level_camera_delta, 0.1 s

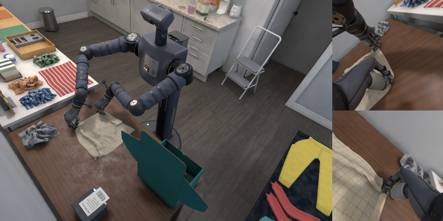R -473 1041 824, 4 100 -3, -59 0 -80, 0, tips 14 44 124, 21 53 126, 6 51 125, -12 47 122, -28 49 110. L -343 1041 973, -4 100 4, 73 0 69, 0, tips 16 -41 124, 22 -52 126, 8 -51 125, -13 -46 121, -27 -49 109. Base. Camera 1057, 8 71 70, 99 -11 0

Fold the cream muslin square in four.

R500502500t507539475i498475487m499488493r500500500l500501500 L500502500500500500500t505460476i496524487m497512494r500499501l500499500
